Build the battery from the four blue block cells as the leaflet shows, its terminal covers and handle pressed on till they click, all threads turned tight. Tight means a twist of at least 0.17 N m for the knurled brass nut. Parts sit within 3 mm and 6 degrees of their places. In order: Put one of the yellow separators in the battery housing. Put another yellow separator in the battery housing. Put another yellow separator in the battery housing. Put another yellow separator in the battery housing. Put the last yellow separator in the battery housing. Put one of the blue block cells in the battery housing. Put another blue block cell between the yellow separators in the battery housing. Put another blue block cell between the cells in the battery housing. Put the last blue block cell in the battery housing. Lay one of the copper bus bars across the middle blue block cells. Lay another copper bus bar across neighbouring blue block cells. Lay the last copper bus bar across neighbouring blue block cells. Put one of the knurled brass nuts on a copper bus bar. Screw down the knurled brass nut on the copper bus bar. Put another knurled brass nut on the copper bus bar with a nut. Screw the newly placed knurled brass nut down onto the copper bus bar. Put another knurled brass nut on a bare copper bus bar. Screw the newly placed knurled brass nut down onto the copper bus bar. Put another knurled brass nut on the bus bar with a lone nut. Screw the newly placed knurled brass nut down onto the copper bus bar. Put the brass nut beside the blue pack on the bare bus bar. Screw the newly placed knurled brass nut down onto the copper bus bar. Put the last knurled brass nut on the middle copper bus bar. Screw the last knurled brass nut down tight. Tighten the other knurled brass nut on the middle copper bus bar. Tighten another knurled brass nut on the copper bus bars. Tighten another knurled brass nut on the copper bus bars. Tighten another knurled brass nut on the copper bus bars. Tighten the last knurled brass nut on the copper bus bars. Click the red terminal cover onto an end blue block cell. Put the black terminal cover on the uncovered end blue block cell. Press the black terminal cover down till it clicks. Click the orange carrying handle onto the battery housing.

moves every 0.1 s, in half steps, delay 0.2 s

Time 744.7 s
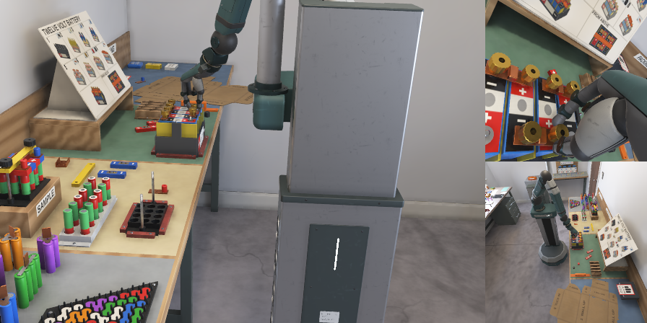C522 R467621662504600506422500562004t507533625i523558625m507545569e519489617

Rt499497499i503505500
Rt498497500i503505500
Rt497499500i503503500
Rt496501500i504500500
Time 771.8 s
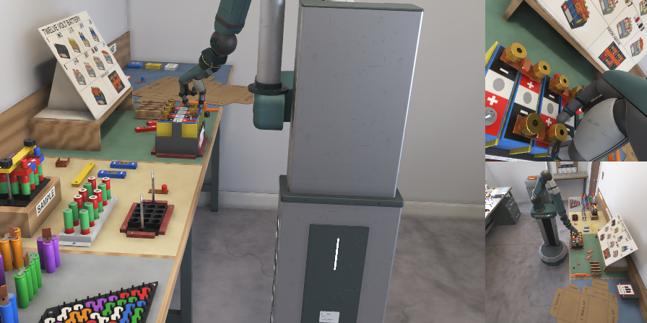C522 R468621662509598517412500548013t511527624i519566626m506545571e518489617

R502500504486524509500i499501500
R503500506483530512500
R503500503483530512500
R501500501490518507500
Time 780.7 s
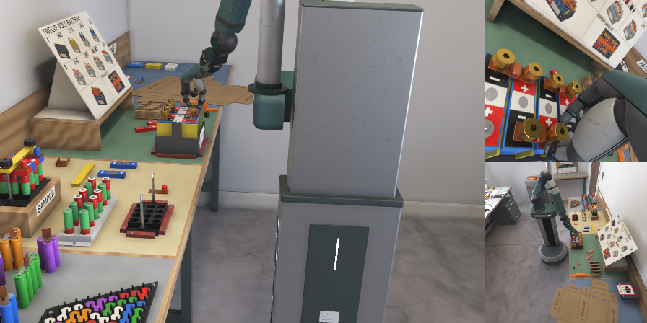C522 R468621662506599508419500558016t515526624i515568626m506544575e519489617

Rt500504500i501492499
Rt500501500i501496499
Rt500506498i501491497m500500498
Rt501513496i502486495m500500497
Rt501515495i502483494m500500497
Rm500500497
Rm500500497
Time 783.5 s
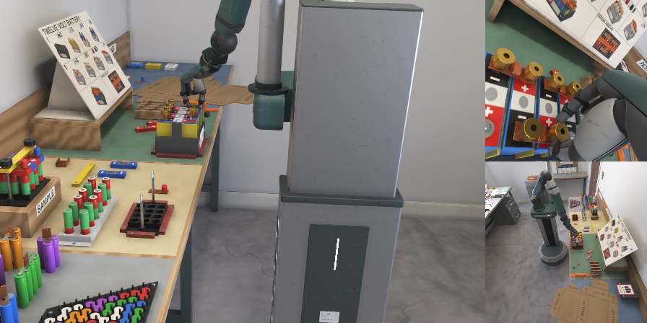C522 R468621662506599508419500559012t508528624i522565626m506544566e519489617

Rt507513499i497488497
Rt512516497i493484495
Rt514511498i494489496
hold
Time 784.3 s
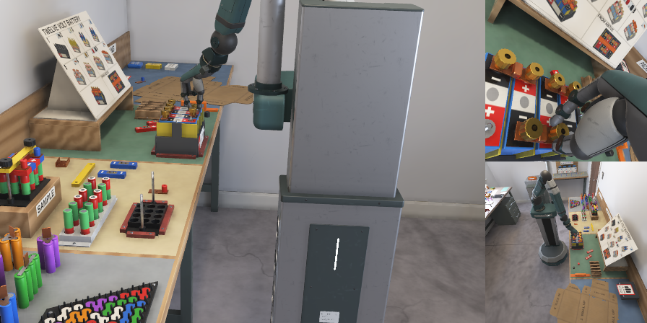C522 R468621662506599508419500558001t508533625i525555625m506544569e519489617

Rt511516494
Ri497488495
Rt506515494i498488495
Rt502497500i496505501
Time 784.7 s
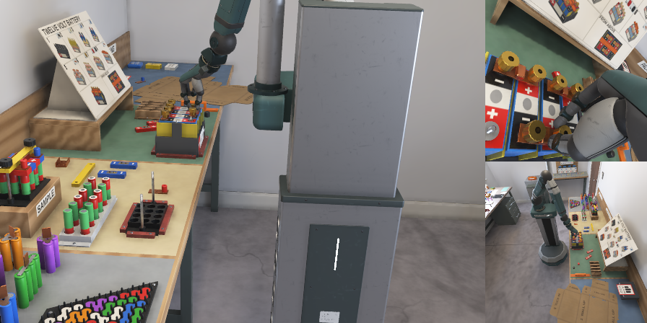C522 R467621661506599508419500558001t515534624i520556625m506544569e518489617

Rt504495500i497508501
Rt503494500i497509501
Rt498495500i500505500
Rt491498500i506501500
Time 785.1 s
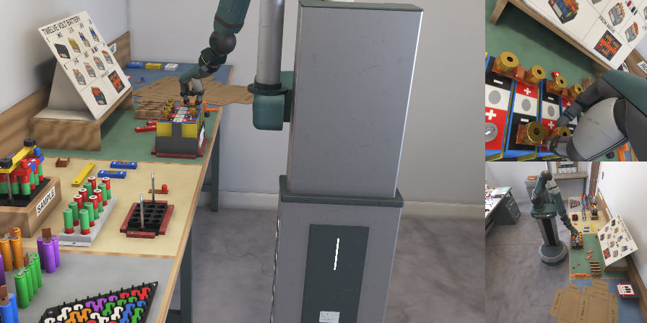C522 R467621661506599508418500558007t516531624i517561626m506544569e518489617

Rt487503500i512497500
Rt487507500i513494500
Rt493508500i507493499
Rt502511499i499490498
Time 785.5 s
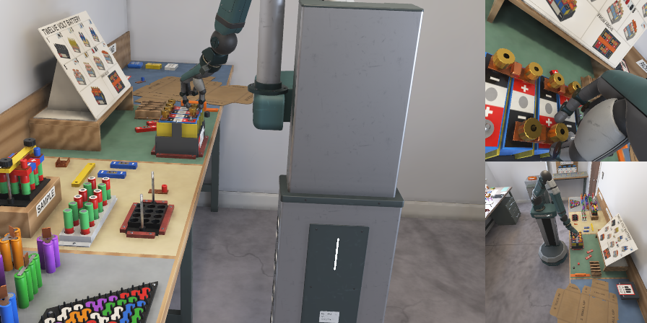C522 R468621662506599508419500559011t506528624i525564626m506544569e519489617

Rt510514498i493485496
Rt512516497i493485495
Rt514511498i495489496
Ri495490495
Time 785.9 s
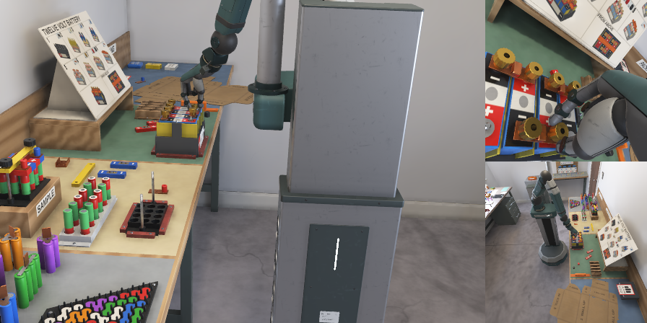C522 R468621662506599508419500559000t503535624i527555625m506544569e519489617

Rt512512496
Rt511513495i494489494
Rt511514494
Rt511515494i495488494
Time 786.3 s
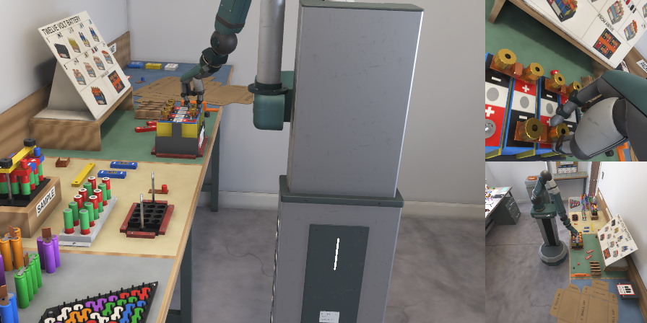C522 R468621662506599508419500558002t508533625i525556625m506544569e519489617

Rt511516494i496488495
hold
hold
Rt503496500i497506501
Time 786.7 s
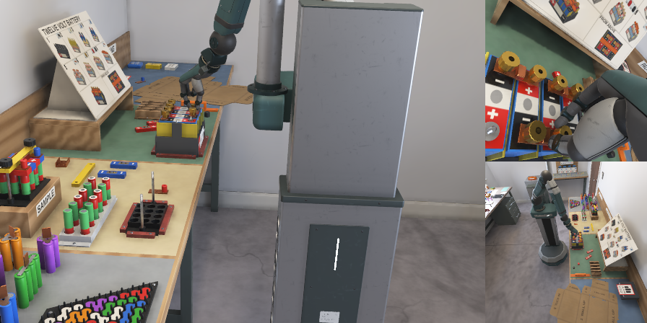C522 R467621661506599508418501558002t514533624i518557624m506544569e518490617

R508496512t504493500i497509501
Rt502494500
R506500505t495497500i504504500
Rt488501500i510499500
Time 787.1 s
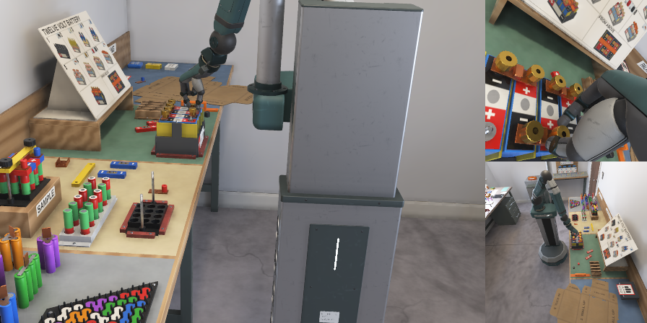C522 R468621662506599508419500558010t517529624i516563625m506544569e519489617

R500500497t486505500i513495500
Rt490507500i510493500
R500500500t498510500i502491499
Rt507513499i495487497
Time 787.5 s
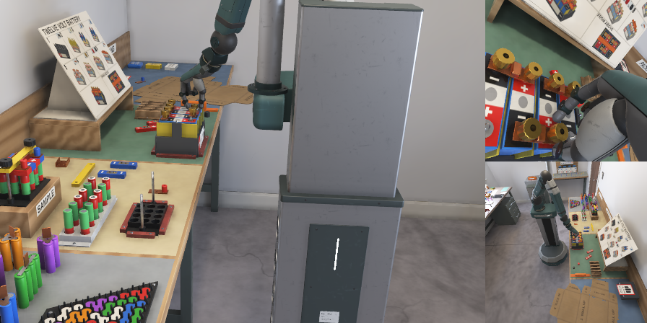C522 R468621662506599508419500559009t504530624i527562626m506544569e519489617

Rt512516497i492484494
Rt514511498i494489496
R501500501t514511498i495490496
Rt513512497
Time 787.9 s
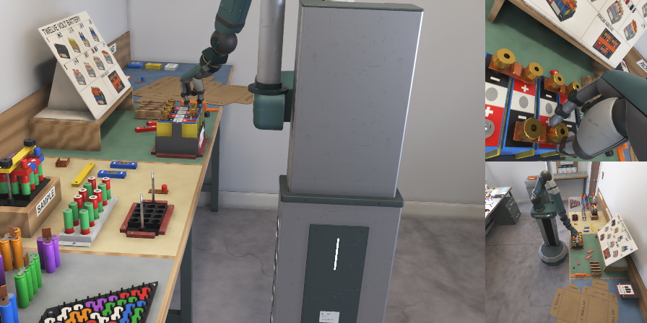C522 R468621662506599508419500559000t504535624i526555625m506544569e519489617

R500500503t511513496i496489495
Rt511514495i496489494
Ri495489494
Rt511515494
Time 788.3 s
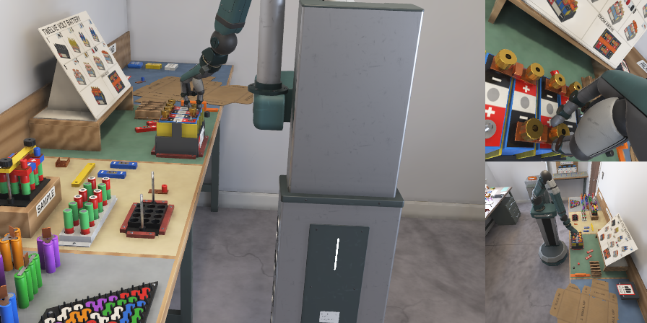C522 R468621662506599508419500558002t509533625i524556625m506544569e519489617

Ri496488495
Rt509516494
Rt499497500i497505501
Rt500494500i499508501
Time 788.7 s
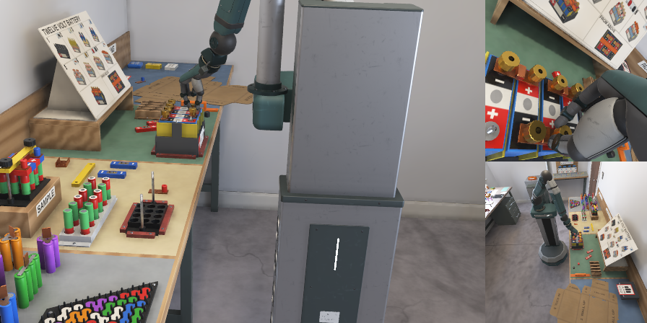C522 R467621661506599508418501558002t514533624i519557624m506544569e518490617

Rt499494500i499509501
Rt496496500i503504500
Rt492500500i508500500
Rt489504500i511496500
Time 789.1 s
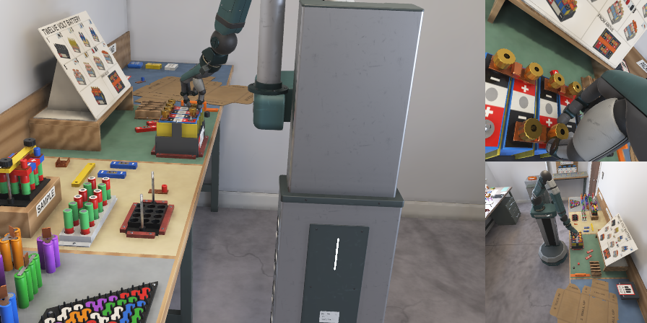C522 R468621663506599508419500558012t514528624i517565625m506544569e519489617

Rt489506500i509494500
R500500500t496508500i503493500
Rt505512499i497489498
Rt512515497i493485495
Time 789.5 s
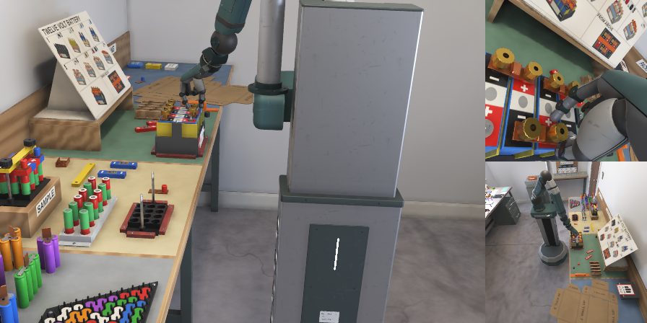C522 R468621663506599508419500559006t501531624i529561625m506544569e519489617

R501498501t515511498i494488496
hold
Ri495490496
hold
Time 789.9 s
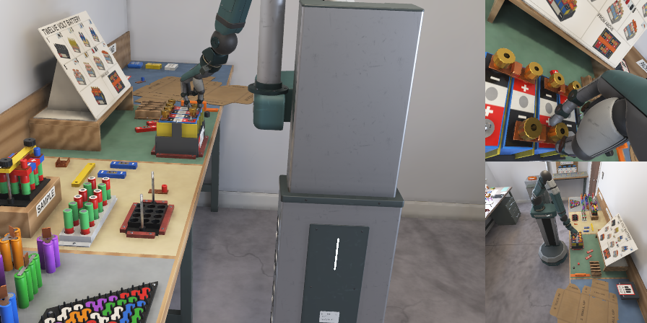C522 R468621662506599508419500559001t506534624i526555625m506544569e519489617

hold
R500500503i497490496
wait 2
Rt509513497
Rt506516495i496487494
Rt503511497i498493497
Rt497502498i502501499
Rt494498499i504506500
Rt497497499i502507500
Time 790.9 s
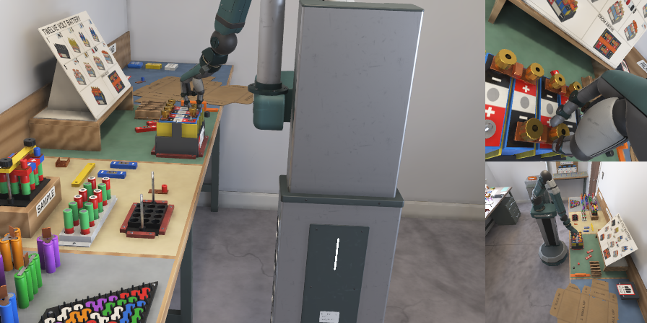C522 R468621662506599508419500558001t508533625i525556625m506544569e519489617

Rt502495500i496507501
Rt509495500i491506500
Rt511496500i489504500
Rt499501500i501500500
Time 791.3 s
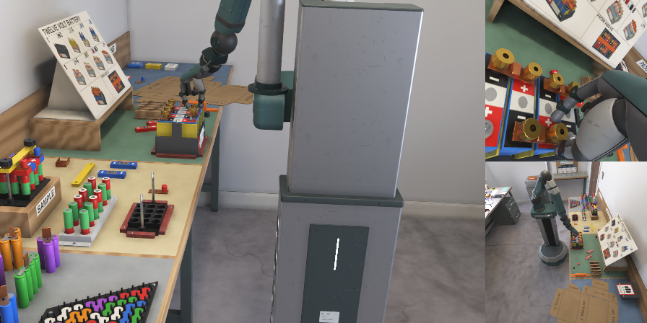C522 R468621663506599508419500559008t504530624i526563625m506544569e519489617

Rt501500500i498501500m500499503
Rt503500500i497501500m500499505
Rt505497500i496502500
R500500500499502501500i497502500
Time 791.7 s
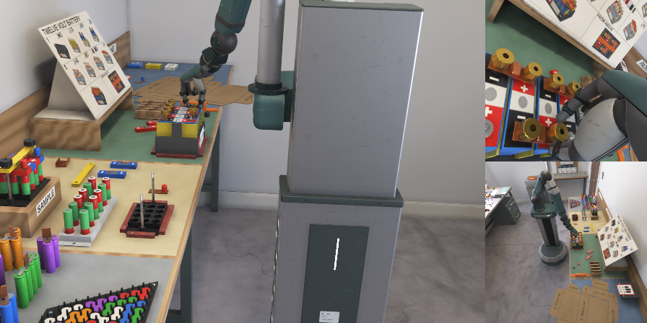C522 R468621663506599508419500559012t510528624i521566625m506544570e519489617

R501500501496508504500
R501500501496508504500
hold
hold
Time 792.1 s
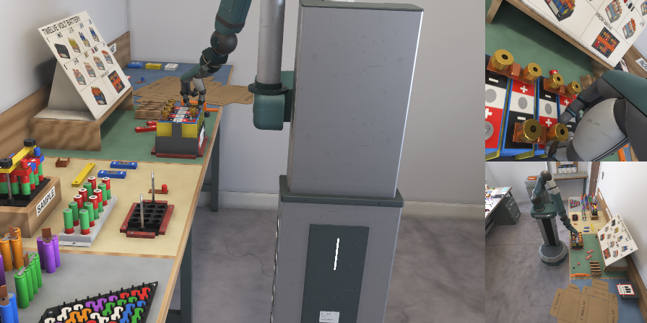C522 R468621663505600507420500561015t515525624i516568625m506543574e519489617

Rt500504500i500496500
hold
Rt500504500i500495500
Rt500503500i500495500
Rt500503500i500495500
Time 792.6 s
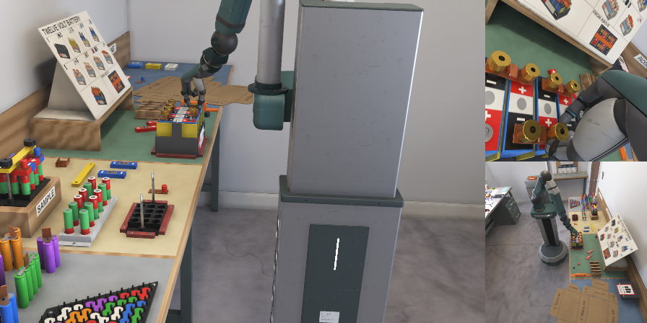C522 R468621663504600506421500562013t515527624i515567625m506543574e519489617

Rt500501500i500497499
Rt501506498i501493497m500500498
Rt501511497i502488496m500500497
Rt501513496i502487496m500500497
Ri502487496m500500497
Rt501513496i502487496m500500497
Rm500500497
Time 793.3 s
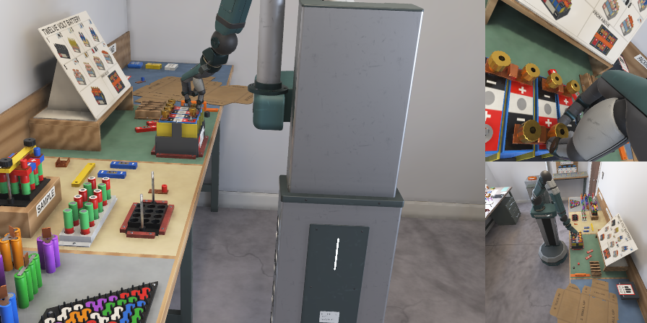C522 R468621663504600506421500562007t515530624i515562625m506544571e519490617

Rm500500497
hold
Rm500500497
hold
Rm500500497
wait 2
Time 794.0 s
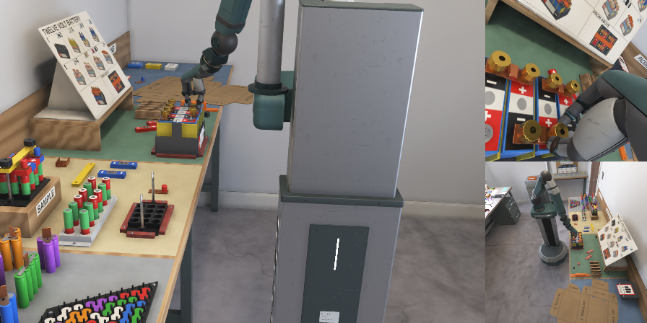C522 R468621662504600506421500562007t515531624i516562625m506544565e519490617

Rm500501499
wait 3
Rt501514496m500500501
Rt500500499i500500499m500500502
Rt499495500i500505500m500500503
Rt496496500i504504500
Rt490500500i509500500m500500502
Rt487504500i512496500m500500502
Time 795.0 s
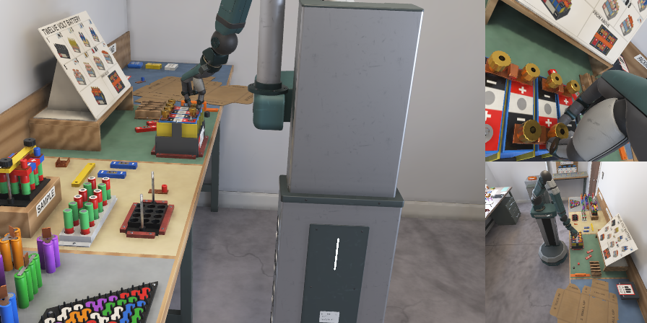C522 R468621663504600506421500562010t515529623i515564625m507545565e519490617

Rt489507500i511494500
Rt496508500i504492500m500500502
Rt506512499i497488498
Rt511515498i492484495
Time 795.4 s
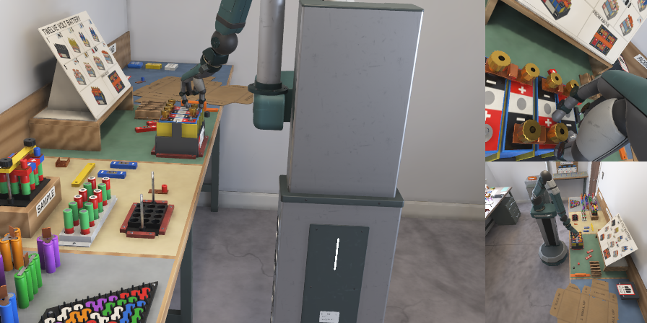C522 R468621663504600506421500562008t502530624i528562625m507545567e519489617

Rt514510499i494489496
Rt514510498
Ri495490495m500500501
Rt512512496
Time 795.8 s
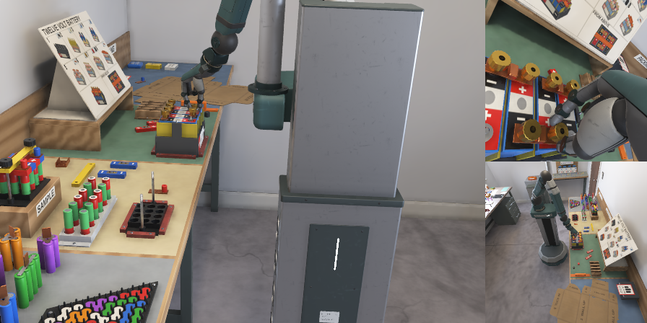C522 R468621662504600506421500562000t503535624i526555625m507545569e519489617

Rt511513495i494489494
Rt511515494
R502498504t511515494i495488495
Rt511516494
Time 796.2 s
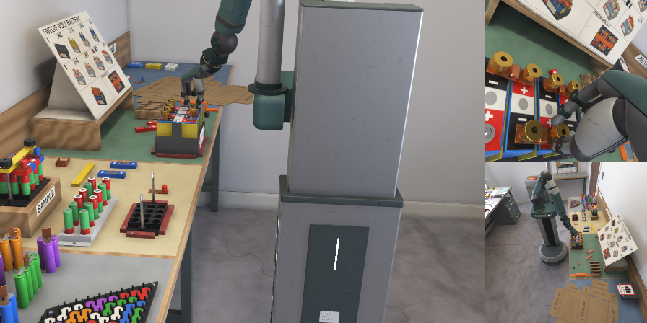C522 R468621662505600506421500562003t509533624i523557625m507545570e519490617

Rt509516494
Rt503498500i497505501
Rt504496500i497508501
Rt503494500i497509501
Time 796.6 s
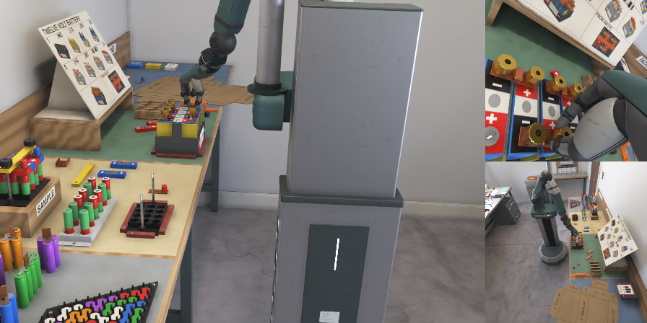C522 R467621661505600506421500561003t513533624i518557624m507545570e518490617

Rt499496500i501505500
Rt492498500i507501500
Rt487503500i512497500
R500500500t486506500i513494500
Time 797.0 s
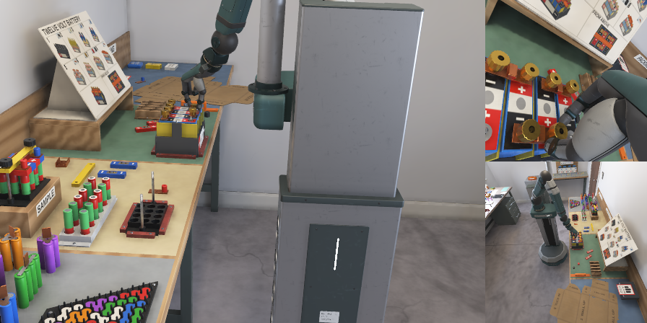C522 R468621663504600506421500562012t516528624i515565625m507545570e519489617

Rt492508500i508493499
Rt501511499i499490498
Rt509514498i493486496
R501500501t512516497i492484495
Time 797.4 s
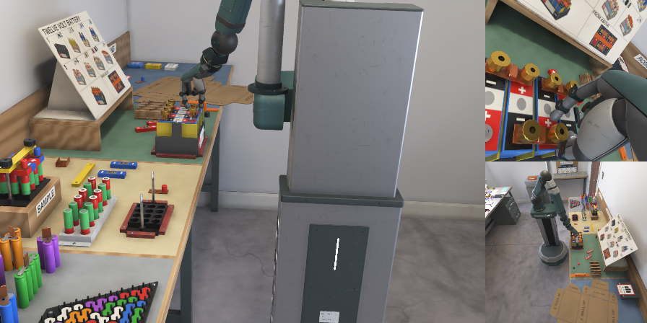C522 R468621663504600506421500562006t501532624i530561625m507545570e519489617

Rt514510498i495490496
Rt513511498
Rt513512496i495491495
Rt512513496i495490495
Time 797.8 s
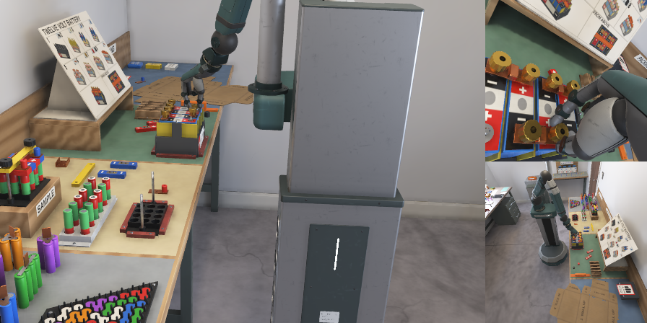C522 R468621662504600506421500562000t504535624i526555625m507545570e519489617

Rt512514495i495489495
Rt511515494i495489495
Rt511516494
R504498507500502500500
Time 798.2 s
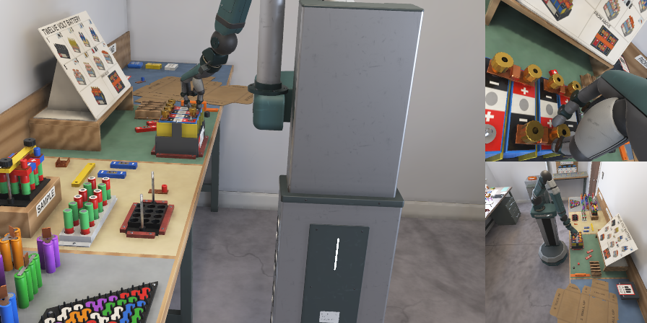C522 R468621662505600506421500562003t509533624i522556624m507545570e519489617

Rt507516494
Rt504512496i499492497
Rt504501499i498502500
Rt504494500i497510501
Rt504494500
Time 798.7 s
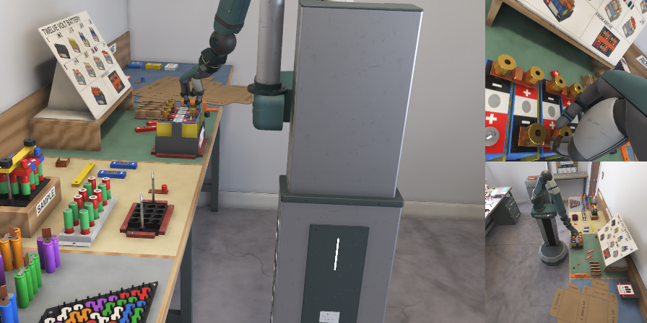C522 R467621661505600506421500561003t513533624i518557624m507545570e518490617

Rt501495500
hold
R499500499500500500500t499499500
R499500499t500501500
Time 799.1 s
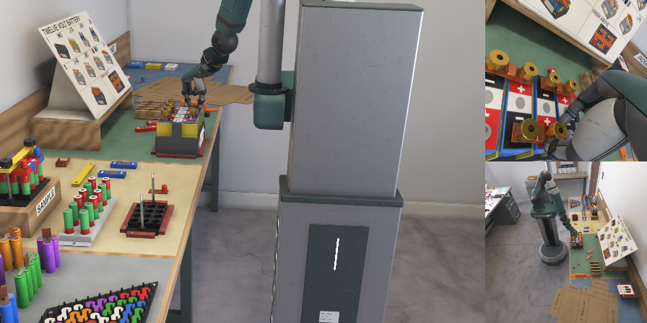C522 R468621663504600506422500562014t517527623i515566625m507545570e519489617

Rt500500501m500500502
Rt499500501i500501500
Rm500500502
R501492499t499498500i500503500m500500502
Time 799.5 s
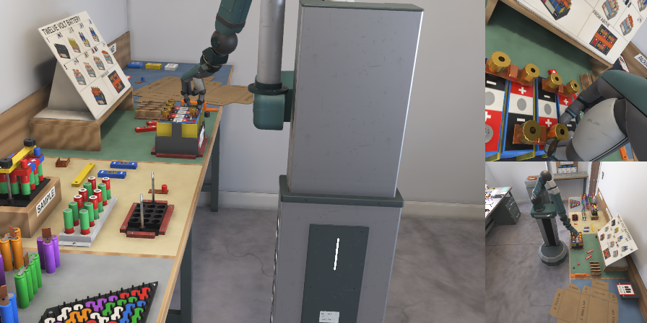C522 R468621662504600506422500562014t516526624i515567625m507545571e519489617

R503472494499502501500i500502500
R501464479497504503500
R500480453492506506500m500499501
R499506445490506507500
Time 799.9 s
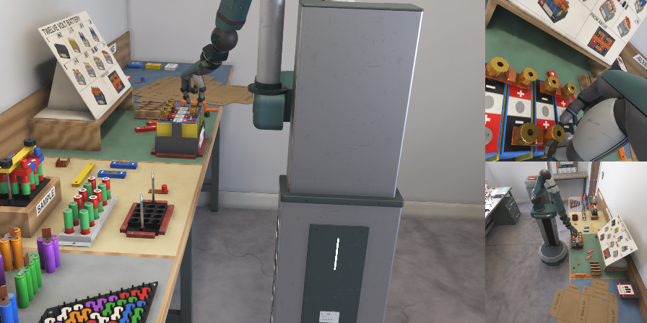C522 R468617661504600505422500563017t515525624i515569625m507545573e520488616

R499526463
R499532486
R500520497
R499506499
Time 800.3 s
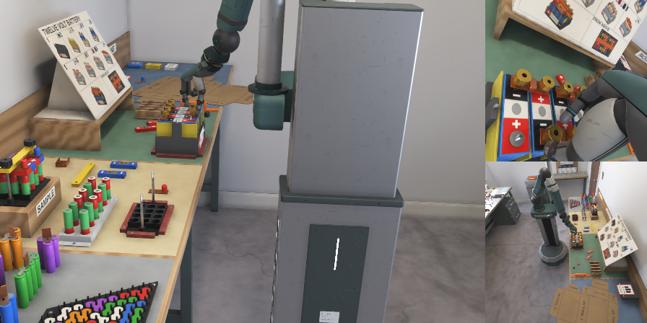C522 R468619653500600501424500565017t515524624i515569625m507544574e520486613

hold
hold
Rt500505500i500496500
hold
Ri500496500
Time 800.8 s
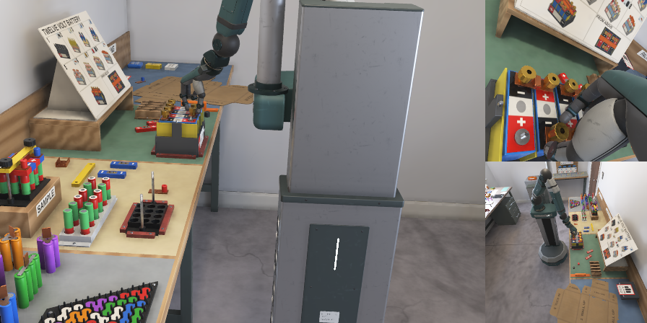C522 R467621652500600500424500565017t515524624i515569625m507544574e518488614

Rt500504500i500496500
Ri500496500
Rt500503500i499500500
Rt500501499i500497499
